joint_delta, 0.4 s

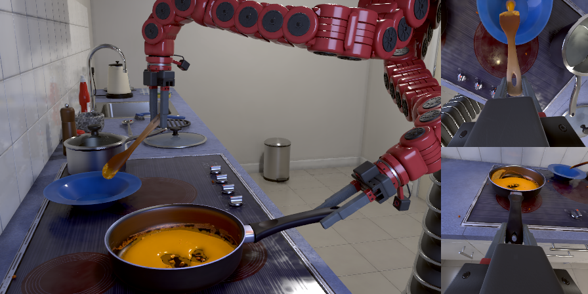R joints -85 21 -15 4 -71 -23 86, 130 529 978, 62 58 -53, 68 -73 0, 33. L joints 70 33 -30 2 5 -35 71, 624 429 1091, 1 6 -100, 99 -16 0, 29. Torso joints 783. Camera -96 1245 1315, 52 -81 -26, -84 -54 0

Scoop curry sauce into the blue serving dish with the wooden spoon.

R499501500499500500502495 L484515498484476512640471
